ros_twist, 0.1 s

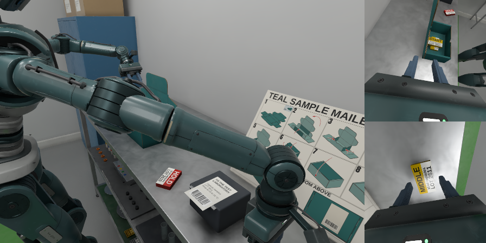R 393 -707 39, -1 0 -100, -99 -11 1, 68. L 522 192 189, 2 -74 -67, -100 -3 0, 36. Base. Camera 78 -884 474, 51 76 -40, 83 -56 -1

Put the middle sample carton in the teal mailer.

right_twist: {linear: {x: -0.005, y: 0.002, z: -0.057}, angular: {x: 0.00, y: 0.00, z: 0.00}}
right_gripper: {position: 0.064}
left_twist: {linear: {x: 0.000, y: 0.000, z: 0.000}, angular: {x: 0.00, y: 0.00, z: 0.00}}
left_gripper: {position: 0.036}
cmd_vel: {linear: {x: 0.000, y: 0.000}, angular: {z: 0.00}}
